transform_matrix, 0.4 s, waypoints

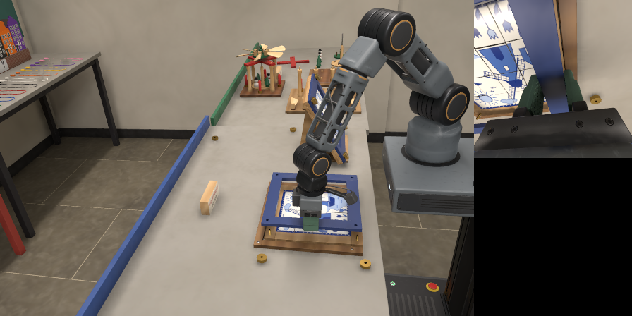R 390 269 70, 0 0 -100, -1 100 0, 32. Base. Camera 344 1138 775, 22 -84 -50, -97 -21 -9
matrix: -1.000 -0.010 0.004 0.390 -0.010 1.000 0.002 0.269 -0.004 0.002 -1.000 0.070; gripper: 0.032
base: 0.000 0.000 0.000

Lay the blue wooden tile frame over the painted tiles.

matrix: -1.000 -0.008 0.004 0.386 -0.008 1.000 -0.001 0.273 -0.004 -0.001 -1.000 0.064; gripper: 0.000
